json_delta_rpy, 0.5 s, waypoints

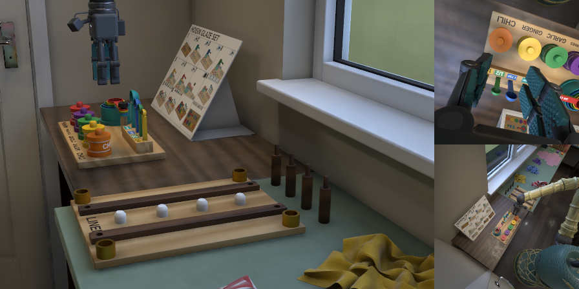R 585 -332 211, 0 0 -100, 16 99 0, 51. Base. Camera 89 -1734 497, 47 83 -30, 87 -50 0

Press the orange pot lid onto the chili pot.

{"arm": {"position": {"x": 20.7, "y": 11.6, "z": 49.3}, "rotation": {"roll": 0.1, "pitch": 0.2, "yaw": 0.0}, "grip": 1.00}, "base": {"forward": -0.1, "left": 0.0, "turn_left": 0.0}}
